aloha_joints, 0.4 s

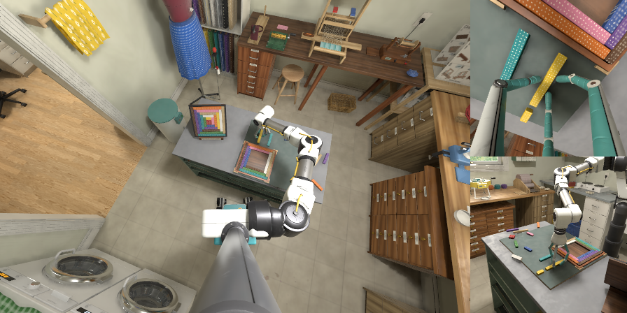R joints 74 32 -99 74 81 -69 -25, 657 -215 30, 0 0 -100, 34 94 0, 38, tips 0 -26 200, 22 13 200, -22 12 200. Torso joints 485. Base. Camera 35 -8 1164, 36 0 -93, -1 -100 0
[1.287, 0.554, -1.729, 1.292, 1.407, -1.207, -0.433, 0.22, 0.000, -0.026, 0.200, 0.022, 0.013, 0.200, -0.022, 0.012, 0.200, 0.485, 0.000, 0.000, 0.000]

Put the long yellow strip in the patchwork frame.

[1.280, 0.551, -1.730, 1.284, 1.402, -1.200, -0.435, 0.19, 0.000, -0.021, 0.200, 0.019, 0.011, 0.200, -0.019, 0.011, 0.200, 0.485, 0.000, 0.000, 0.000]
